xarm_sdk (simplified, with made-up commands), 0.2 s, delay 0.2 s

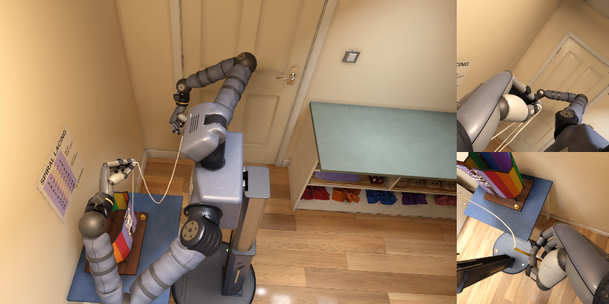R 201 -391 384, -52 53 -67, 83 14 -54, 0, tips 17 38 106, 19 52 108, 7 44 64, -10 43 58, -22 41 52. L 305 44 730, -68 -71 -16, -68 70 -21, 0, tips 15 -44 124, 22 -50 126, 4 -47 126, -12 -48 122, -27 -49 110. Base. Camera 46 649 1600, -4 -61 -79, -100 -3 7
right.set_servo_cartesian([201.5, -391.4, 383.7, -141.1, -31.0, 77.0])
right.set_gripper_position(0)
right.move_thumb(17.4, 38.1, 105.8)
right.move_index(19.4, 52.1, 108.2)
right.move_middle(6.8, 44.1, 64.2)
right.move_ring(-9.9, 42.6, 57.5)
right.move_little(-21.8, 41.0, 52.1)
left.set_servo_cartesian([304.6, 43.5, 730.3, -127.7, -74.4, 172.9])
left.set_gripper_position(0)
left.move_thumb(14.6, -44.0, 123.8)
left.move_index(22.2, -49.9, 125.6)
left.move_middle(4.4, -46.5, 125.6)
left.move_ring(-12.4, -47.7, 121.7)
left.move_little(-27.2, -49.4, 109.6)
base.move(0.0, 0.0, 0.0)

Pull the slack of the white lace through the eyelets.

right.set_servo_cartesian([199.2, -392.4, 383.9, -141.4, -31.1, 76.9])
right.move_thumb(17.1, 41.1, 104.2)
right.move_index(19.4, 49.0, 105.8)
right.move_middle(6.8, 44.1, 64.1)
right.move_ring(-10.0, 41.9, 58.1)
right.move_little(-21.6, 41.0, 52.0)
left.set_servo_cartesian([301.9, 42.9, 729.9, -127.6, -74.3, 172.8])
left.move_thumb(16.1, -54.3, 120.3)
left.move_index(20.6, -42.0, 122.5)
left.move_middle(4.8, -43.8, 123.2)
left.move_ring(-12.3, -47.1, 121.4)
left.move_little(-27.1, -49.4, 109.6)
base.move(-0.1, 0.0, 0.0)
